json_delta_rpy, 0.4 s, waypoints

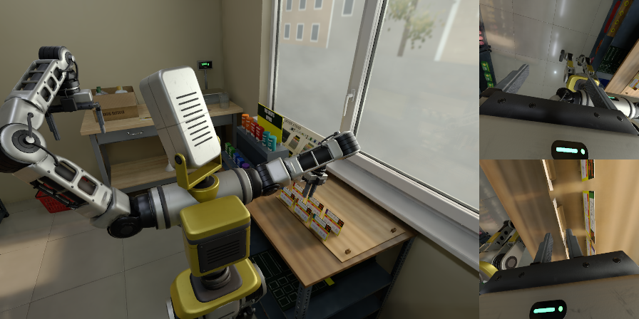R 198 -561 135, 0 26 -97, 1 -97 -26, 27. L 271 298 584, 0 0 -100, 0 -100 0, 110. Base. Camera -577 159 874, 80 -37 -48, -42 -91 0

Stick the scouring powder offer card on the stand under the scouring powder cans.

{"right": {"position": {"x": -0.2, "y": 11.2, "z": -46.4}, "rotation": {"roll": -0.1, "pitch": 0.0, "yaw": 0.7}}, "left": {"position": {"x": 0.0, "y": -0.1, "z": 0.0}}, "base": {"forward": 0.2, "left": 0.0, "turn_left": 0.0}}
